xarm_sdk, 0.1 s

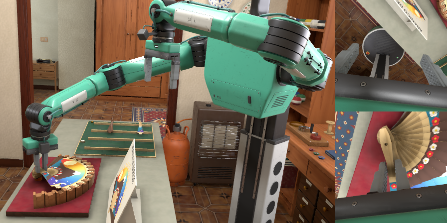R 737 -360 86, 0 -2 -100, -100 3 0, 15. L 498 -8 460, 0 0 -100, 0 -100 0, 110. Base. Camera 1213 806 672, -65 -70 -27, -74 66 7
right.set_servo_cartesian([736.7, -360.3, 86.2, -180.0, -0.9, -91.9])
right.set_gripper_position(113)
left.set_servo_cartesian([498.5, -8.1, 460.2, 180.0, 0.0, 0.0])
left.set_gripper_position(850)
base.move(0.0, 0.0, 0.0)

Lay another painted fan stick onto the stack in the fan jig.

right.set_servo_cartesian([732.9, -359.7, 84.1, -180.1, -0.8, -91.9])
right.set_gripper_position(0)
left.set_servo_cartesian([498.4, -8.1, 460.3, 179.9, 0.0, 0.0])
base.move(0.0, -0.1, 0.0)
